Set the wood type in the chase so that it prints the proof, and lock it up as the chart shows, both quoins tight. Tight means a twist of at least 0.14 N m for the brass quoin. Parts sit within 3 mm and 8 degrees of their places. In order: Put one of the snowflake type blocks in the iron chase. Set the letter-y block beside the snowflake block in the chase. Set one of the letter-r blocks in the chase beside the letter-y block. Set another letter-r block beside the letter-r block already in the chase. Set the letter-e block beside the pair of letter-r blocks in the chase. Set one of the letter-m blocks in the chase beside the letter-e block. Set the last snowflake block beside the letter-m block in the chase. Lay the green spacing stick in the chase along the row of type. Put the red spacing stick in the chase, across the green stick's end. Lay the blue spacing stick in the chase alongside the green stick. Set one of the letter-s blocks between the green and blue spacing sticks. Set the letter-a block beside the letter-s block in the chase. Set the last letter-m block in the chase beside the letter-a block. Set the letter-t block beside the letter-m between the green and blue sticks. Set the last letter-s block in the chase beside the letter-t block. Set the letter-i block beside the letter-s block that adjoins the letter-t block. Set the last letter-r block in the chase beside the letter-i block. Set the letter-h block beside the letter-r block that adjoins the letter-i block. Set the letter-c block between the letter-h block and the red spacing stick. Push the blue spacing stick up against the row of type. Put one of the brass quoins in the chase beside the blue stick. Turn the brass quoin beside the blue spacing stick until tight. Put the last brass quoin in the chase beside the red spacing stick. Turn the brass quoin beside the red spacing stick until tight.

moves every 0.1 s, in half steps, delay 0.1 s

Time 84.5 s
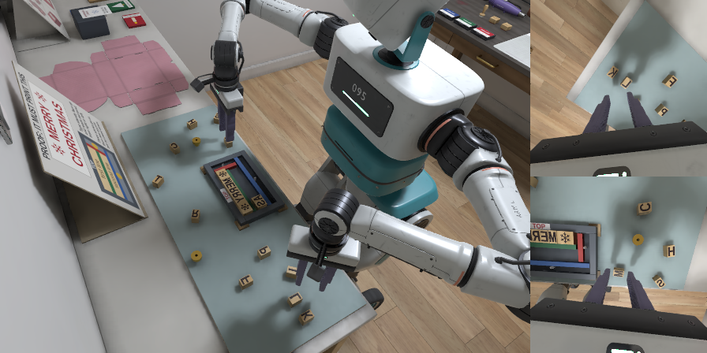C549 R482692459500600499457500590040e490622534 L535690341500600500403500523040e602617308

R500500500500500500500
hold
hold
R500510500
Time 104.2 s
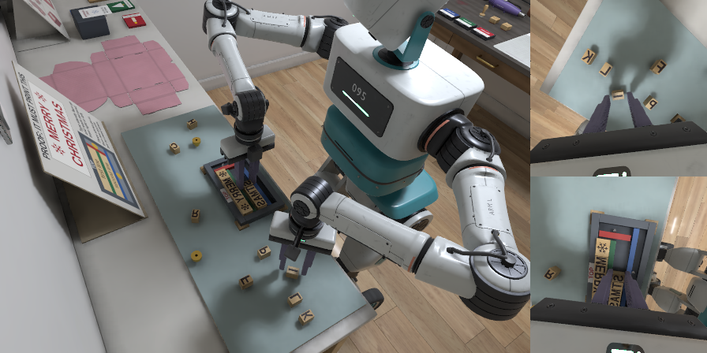C549 R498697416500600500586500551027e477616487 L528697354500600500403500524040e588618310

L500506500
R502500499 L500502500
hold
R500500500500500500515 L500500500500500500483
R500500500500500500506
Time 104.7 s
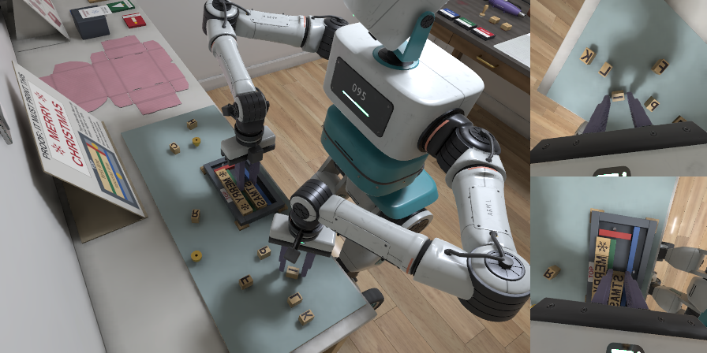C549 R498698415500600500586500551027e477617486 L528699354500600500403500524040e587619310

hold
hold
hold
hold
hold
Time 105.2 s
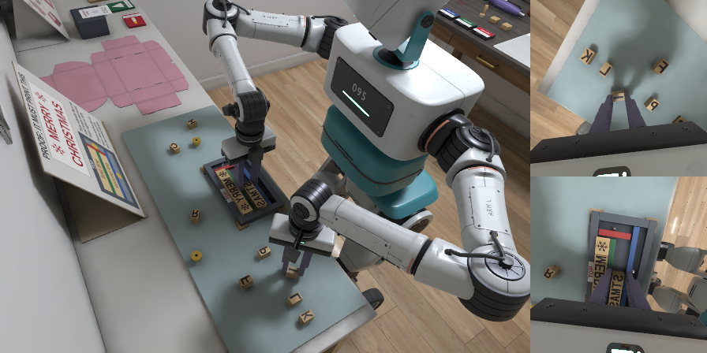C549 R499698415500600500586501551033e477617486 L528699354500600500403500524027e587619310

hold
R500490500 L500486500
R500480503500500500507 L500472500e501484502
R492476512 L500460503e504474502
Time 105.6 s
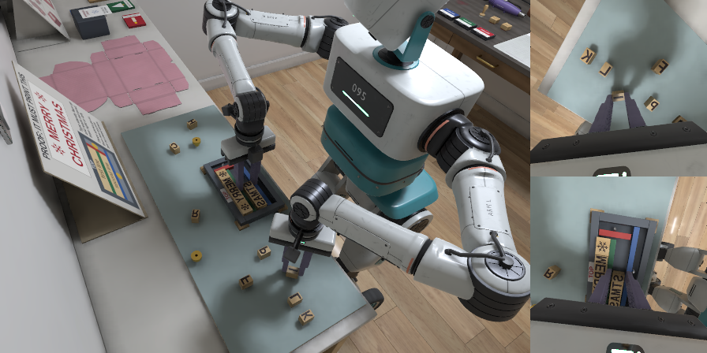C549 R498697415500600500586500551033e477616486 L528698354500600500403500524027e588619310

R480478529500496500500 L496454511502496499500
R458486557502494499500 L485466532502488499500
R440496581502492499500e507498595 L474484557500482500500
R429502600500490500500 L461496580500474500500
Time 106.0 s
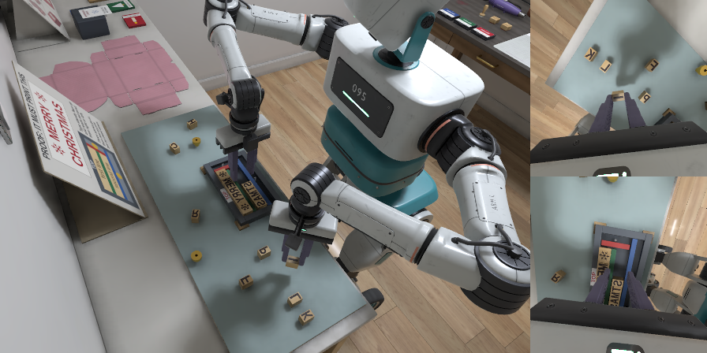C549 R493692422500600500585500553040e477615495 L526690357500600501402500520027e585614312

R424500607500488500500 L454498596500468500500
R422500611500488500500 L452500603500466500500
R419500611501488502500 L450500604501466502500
R421500609503488500500e541510583 L450500604501464502500e416486575
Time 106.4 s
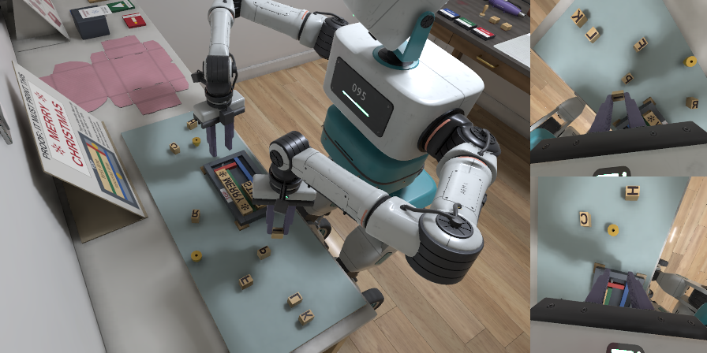C549 R477692445500600499580500560040e483617520 L517689377501600500400501497027e566612322

R422500608503488500500e541508570 L452500603501464502500
R426500603501488502500e538508557 L452500603501466502500
R434500591501490502500 L450500601501466502500
R453500566501494502500 L454500596501468502500
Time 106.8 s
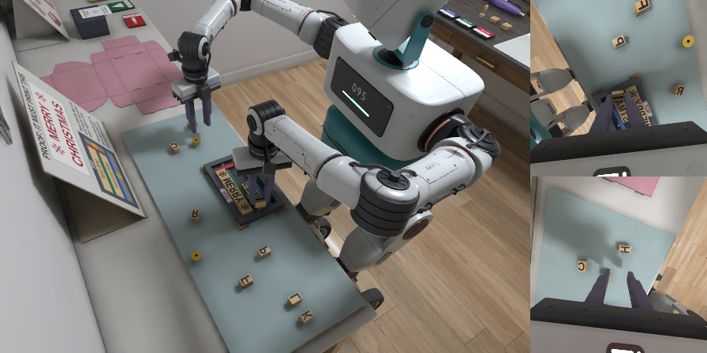C549 R460692469500600499574500567040e492620537 L506689400501600500404501471027e548610340

R471500541503496500500 L459500584501472502500
R487500518 L471500559500480503500
R495500504 L482502535500488503500
L491506515501494502500
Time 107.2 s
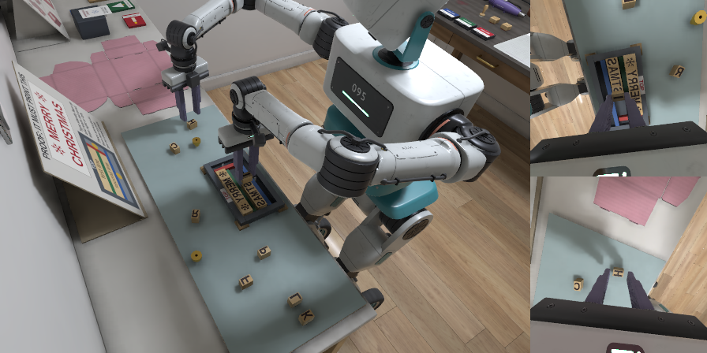C549 R453692479500600500572500570040e495621541 L498689417501600500412501453027e539611357

L497508502
hold
hold
hold
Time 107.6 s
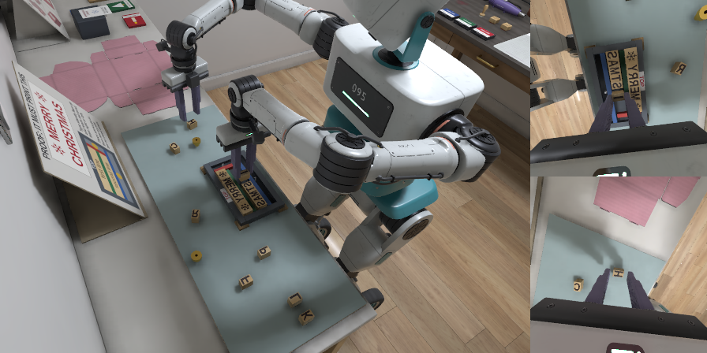C549 R453693479500600500572500570040e495621541 L496690420500600500414500449027e538611359

L500504500
L502510499
L502520499
L500528500
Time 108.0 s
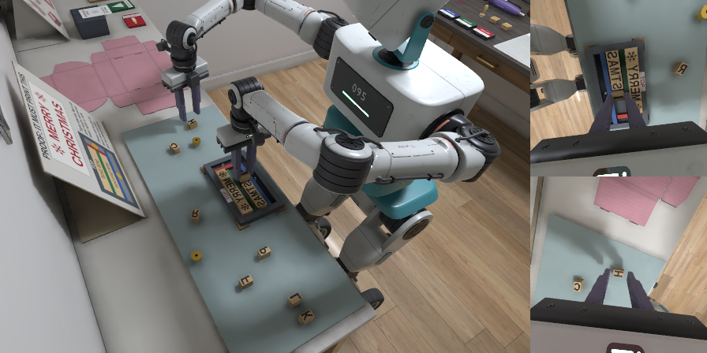C549 R453692479500600500572500570040e495621541 L496692420500600500414500449027e538612359

L500526500
L500520500
L502512499
L502504496501500502515
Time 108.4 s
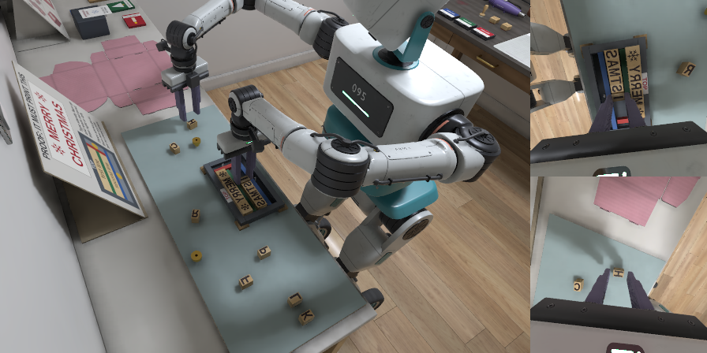C549 R453692479500600500572500570040e495621541 L496697420500600500414500449027e537615359

L502500496501500502506
L500500497500500500500
L500500500
hold
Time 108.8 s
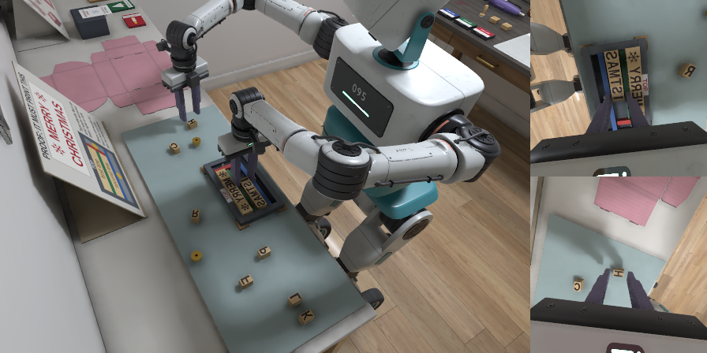C549 R453692479500600500572500570040e495621541 L496697419500600500414500449033e538615358

hold
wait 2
L500490500
L499480498500498500507
L490476490500490500500
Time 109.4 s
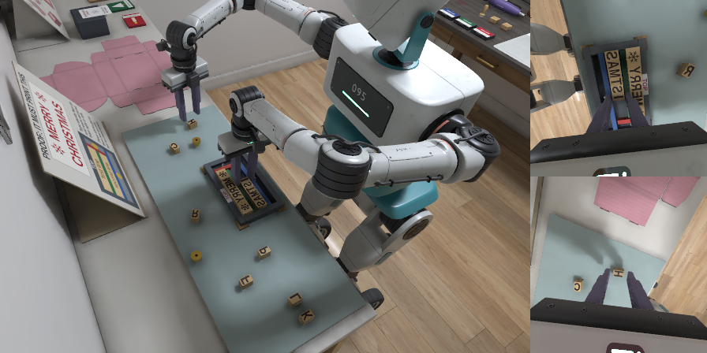C549 R452693479500600500572500570040e495621541 L496696419500600500414500449033e538615358

L475480479500478500500
L455488459500458500500
L437496440500440500500
L424500427500428500500
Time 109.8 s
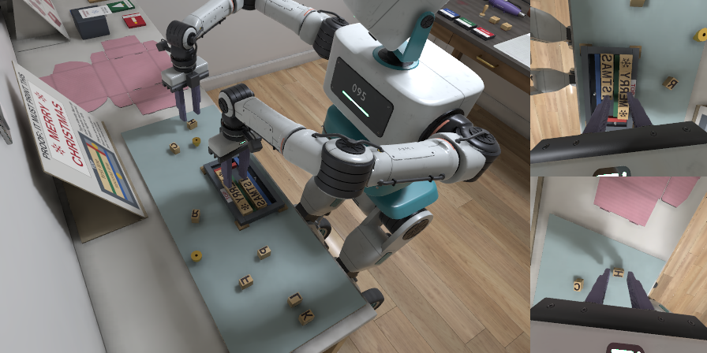C549 R453692479500600500572500570040e495621541 L489692412500600500429500430040e538613357

L418502422500422500500
L422502424498424501500
L428500432498432501500
L447500450498452501500
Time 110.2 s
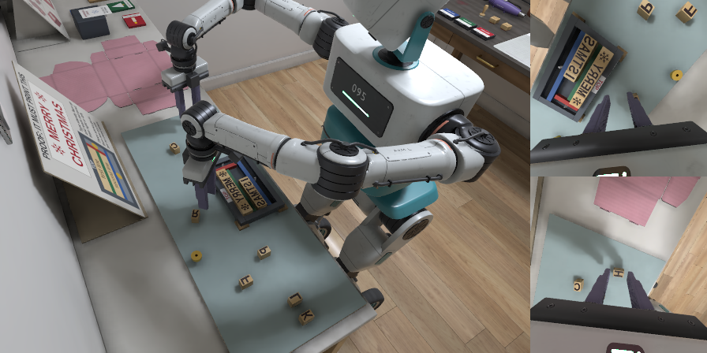C549 R452692479500600500572500570040e495621541 L472692396500600500478500402040e537616358

L468502469498470501500
L484500487
hold
L500500500498500501500
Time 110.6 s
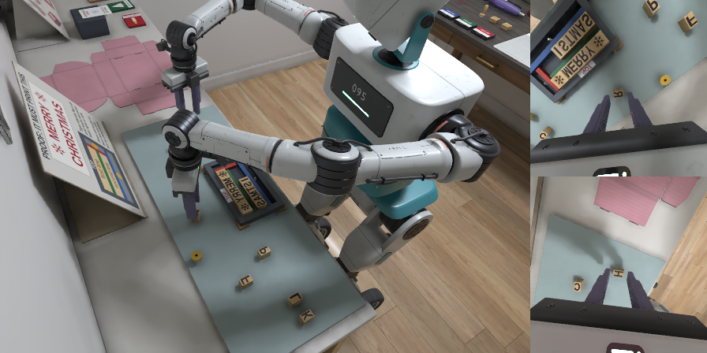C549 R453692479500600500572500570040e495621541 L466692390500600500498500400040e535619363

hold
hold
L498510501
L497520500500502500500
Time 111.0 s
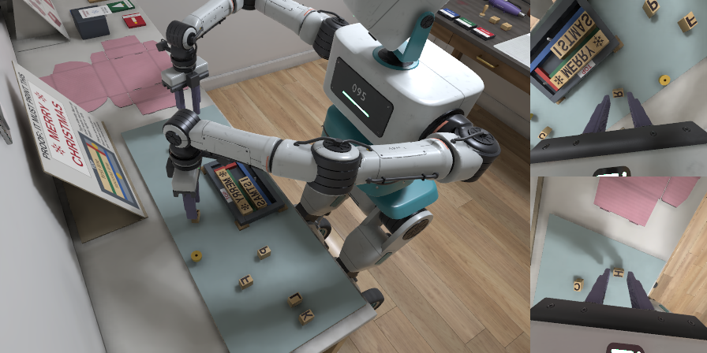C549 R453692479500600500572500570040e495621541 L466693390500600500498500400040e535618362

L500526500
L500526500
L500520500
L500514500
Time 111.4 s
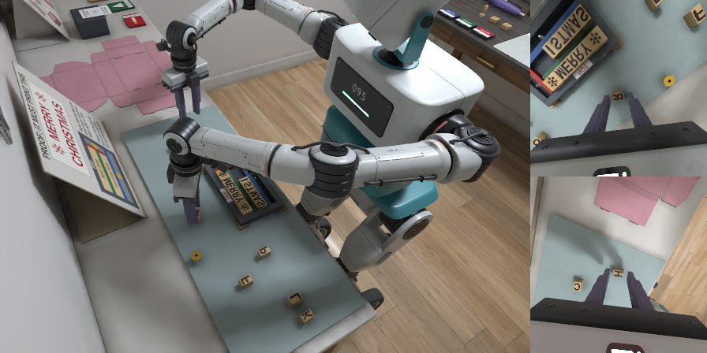C549 R453692479500600500572500570040e495621541 L466697390500600500497500400040e535621363

hold
hold
L499500498500500500483
hold
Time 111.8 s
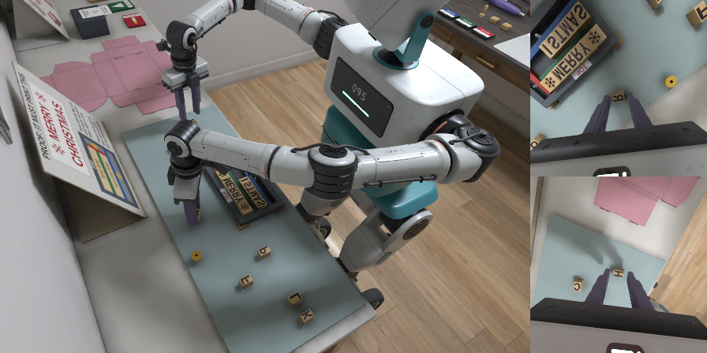C549 R453692479500600500572500570040e495621541 L466699390500600500497500400040e535622363

hold
hold
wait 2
L500488500
L501472502
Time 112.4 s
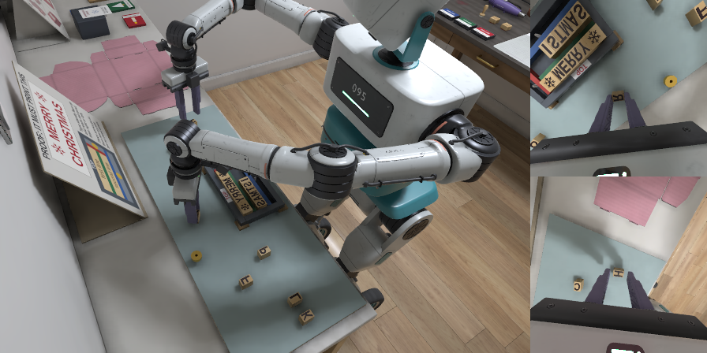C549 R453692479500600500572500570040e495621541 L466699390500600500497500400027e535622363

L504458505500504500500
L510454512500512500500
L529466533500530500500
L549484558502550499500
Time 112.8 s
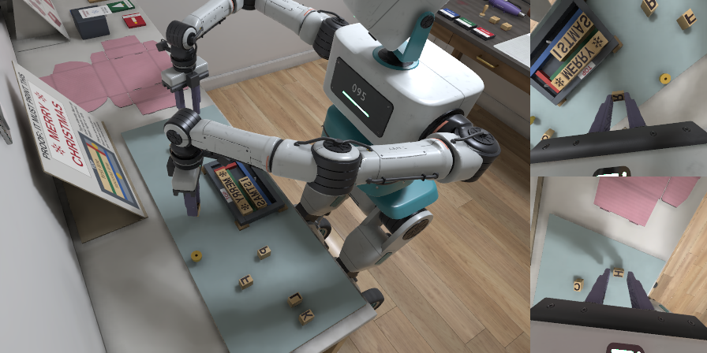C549 R453693479500600500572500570040e495621541 L466691391500600500493500400027e536618362

L570494585502570499500e507474489
L584498599502584499500
L587500599499586498500
L576500588502576499500
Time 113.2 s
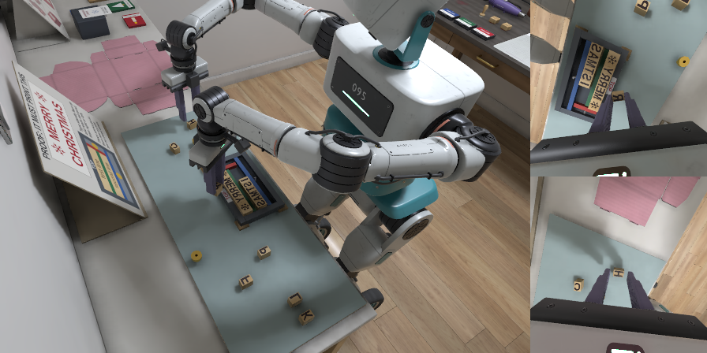C549 R452692479500600500572500570040e495621541 L481689408499600500445499416027e538612359

L554502564502556499500
L532504541500534497500
L515506519500514497500
L505508506502504499500
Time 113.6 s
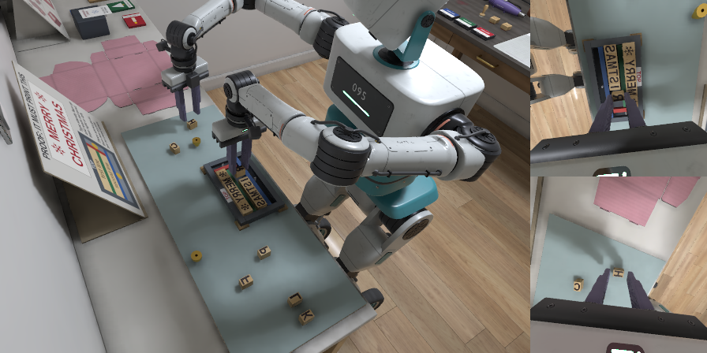C549 R453692479500600500572500570040e495621541 L493689423500600500415499448027e537611362

hold
hold
hold
L500504500
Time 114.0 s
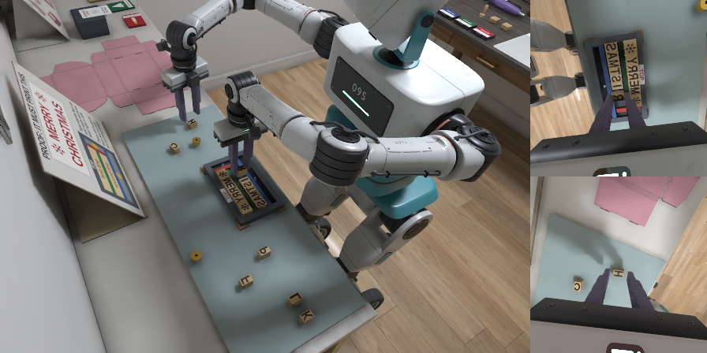C549 R453692479500600500572500570040e495621541 L494690424500600500414500449027e537612362

R500502500 L500510500
R500510500 L498520501
R502520499500498500500 L498528501
R502526499 L499526498
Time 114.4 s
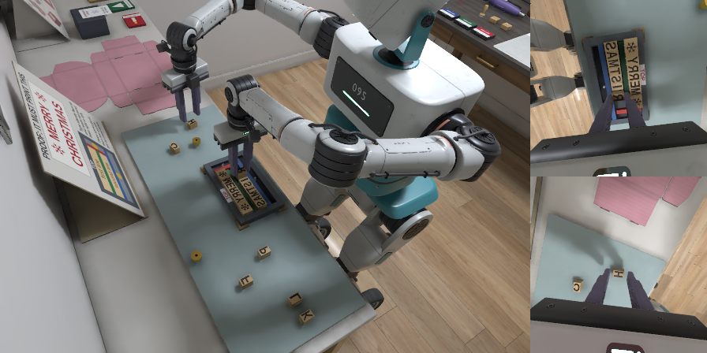C549 R452694479500600500572500570040e494621541 L494693424500600500414500449027e536613363

R500524500 L500520497
R500518500 L502512499
R500514500 L503504498
hold
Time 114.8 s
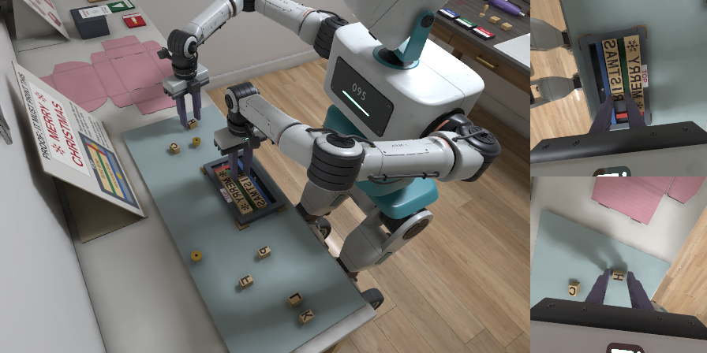C549 R453698479500600500571500570040e494622541 L494697423500600500414500449027e536615363

R499502498
hold
R500500500498500501483 L500500500500500500515
L500500500500500500506
hold
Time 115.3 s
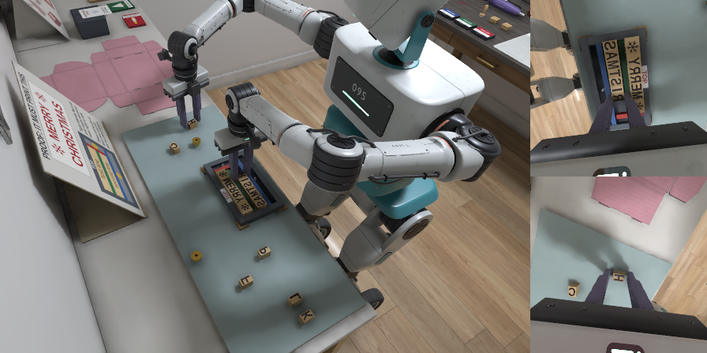C549 R453699479500600500571500570040e494623541 L494697423500600500414500449027e536615362

hold
hold
hold
hold
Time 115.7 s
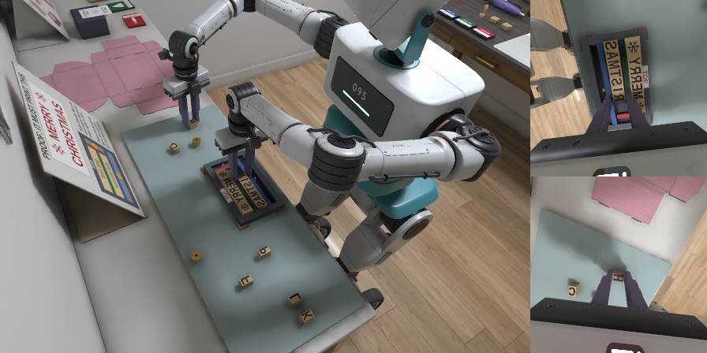C549 R453699479499600500571501570027e494623541 L494697423500600500414500449033e536615362

L500500500
hold
hold
R500488500 L500490500
R500472500 L502480499500500500497
